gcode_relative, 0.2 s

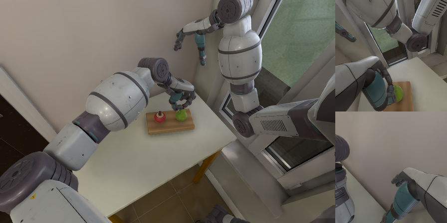R 592 -360 278, 0 0 -100, 100 0 0, 119, tips 21 -14 152, 30 130 154, 6 130 155. L 493 -234 112, -19 4 -98, 21 98 0, 1, tips 25 -41 133, 27 -69 135, 9 -56 78. Camera 229 197 723, 38 -47 -79, -72 -69 6

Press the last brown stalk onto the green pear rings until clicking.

T1 G91 G1 X0.1 Y0.0 Z0.0
T2 G91 G1 X0.6 Y0.4 Z-2.4 A0.0 B0.0 C0.0 S0.0
T2 M100 (thumb) 0.1 -1.6 -0.2
T2 M100 (index) 0.1 1.4 -0.6
